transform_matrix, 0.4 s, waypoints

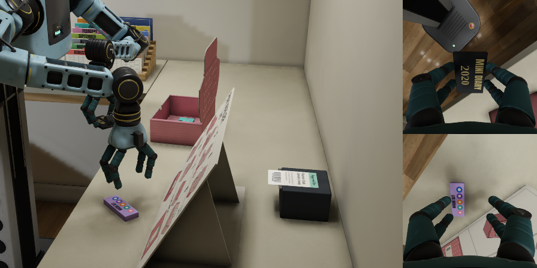R 405 -425 77, 0 1 -100, 70 71 1, 64, tips 19 -40 131, 19 40 131, -19 40 131, -19 -41 131. L 225 14 38, 0 0 -100, 70 72 0, 51, tips 19 34 131, 19 -33 131, -19 -33 131, -19 34 131. Base. Camera 658 -1532 655, -7 92 -39, 100 9 3
right matrix: -0.714 0.700 0.000 0.405 0.700 0.714 0.008 -0.425 0.006 0.006 -1.000 0.077; gripper: 0.064; thumb: 0.019 -0.040 0.131; index: 0.019 0.040 0.131; middle: -0.019 0.040 0.131; ring: -0.019 -0.041 0.131
left matrix: -0.716 0.698 0.000 0.225 0.698 0.716 0.001 0.014 0.001 0.000 -1.000 0.038; gripper: 0.051; thumb: 0.019 0.034 0.131; index: 0.019 -0.033 0.131; middle: -0.019 -0.033 0.131; ring: -0.019 0.034 0.131
base: 0.000 0.000 0.000

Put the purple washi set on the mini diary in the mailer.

right matrix: -0.655 0.756 0.001 0.402 0.756 0.655 0.002 -0.443 0.001 0.003 -1.000 0.076; thumb: 0.019 -0.041 0.131; middle: -0.019 0.041 0.131
left matrix: -0.716 0.698 0.000 0.225 0.698 0.716 0.001 0.015 0.001 0.000 -1.000 0.038; gripper: 0.036; thumb: 0.019 0.022 0.129; index: 0.019 -0.016 0.128; middle: -0.019 -0.019 0.129; ring: -0.019 0.020 0.129
